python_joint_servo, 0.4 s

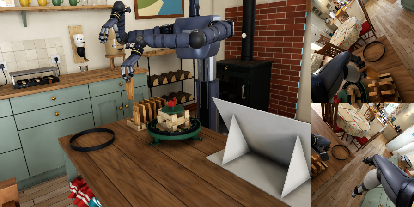R joints 81 57 -43 108 -111 102 -141, 531 -304 494, 0 0 -100, 100 0 0, 96, tips 15 -12 123, 21 106 124, 4 106 125, -13 107 122, -28 104 102. L joints 84 2 -86 73 49 -78 71, 623 -92 288, 0 0 -100, -100 6 0, 7, tips 15 -36 124, 24 -58 125, 7 -58 125, -10 -41 58, -21 -40 53. Torso joints 789. Base. Camera 1549 895 560, -72 -63 -30, -64 77 -7
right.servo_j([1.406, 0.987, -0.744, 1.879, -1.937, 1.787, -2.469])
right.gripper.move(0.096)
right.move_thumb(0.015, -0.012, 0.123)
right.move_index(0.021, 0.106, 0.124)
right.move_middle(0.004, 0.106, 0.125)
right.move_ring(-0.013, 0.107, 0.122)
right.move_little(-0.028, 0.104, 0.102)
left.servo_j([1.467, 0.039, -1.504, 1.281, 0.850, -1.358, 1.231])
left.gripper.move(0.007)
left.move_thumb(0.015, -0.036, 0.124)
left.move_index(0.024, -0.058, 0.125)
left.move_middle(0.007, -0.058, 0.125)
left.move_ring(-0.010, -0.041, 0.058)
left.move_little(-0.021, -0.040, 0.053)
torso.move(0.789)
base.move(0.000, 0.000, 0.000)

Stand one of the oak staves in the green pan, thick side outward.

right.servo_j([1.400, 0.992, -0.743, 1.883, -1.937, 1.782, -2.469])
left.servo_j([1.500, 0.227, -1.465, 1.401, 0.865, -1.465, 1.300])
left.gripper.move(0.000)
left.move_thumb(0.016, -0.049, 0.120)
left.move_index(0.022, -0.051, 0.123)
left.move_middle(0.006, -0.052, 0.122)
left.move_ring(-0.010, -0.042, 0.056)
left.move_little(-0.021, -0.041, 0.051)
torso.move(0.791)
